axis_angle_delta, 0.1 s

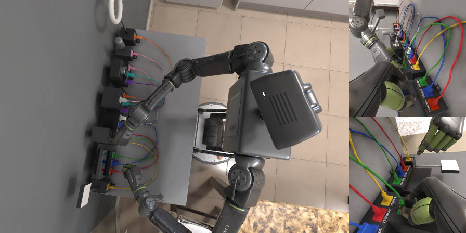R 588 148 111, 69 2 -72, 0 100 3, 0, tips 20 38 124, 16 56 124, 7 45 63, -10 43 56, -22 42 51. L 512 301 128, 76 0 -65, -2 100 -3, 7, tips 15 -31 124, 15 -63 125, 6 -43 74, -10 -40 66, -21 -39 59. Base. Camera 303 149 1131, 2 -14 -99, -99 -14 1

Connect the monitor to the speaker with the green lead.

right position: 0.3 -0.2 -0.2; rotation: -0.09 -0.71 -0.70 0.4; thumb: -0.1 2.6 -1.2; index: 0.4 -2.3 -1.1; middle: 0.0 0.0 0.1; ring: 0.0 -0.1 0.1; little: 0.1 0.0 0.1
left position: 0.2 0.0 -0.1; rotation: 0.23 0.97 -0.06 0.1; gripper: 0.7; thumb: 0.0 0.0 0.0; index: -0.1 0.0 0.0; middle: 0.0 0.0 0.0; ring: 0.0 0.0 0.0; little: 0.1 0.0 0.0
base: 0.0 0.0 0.0
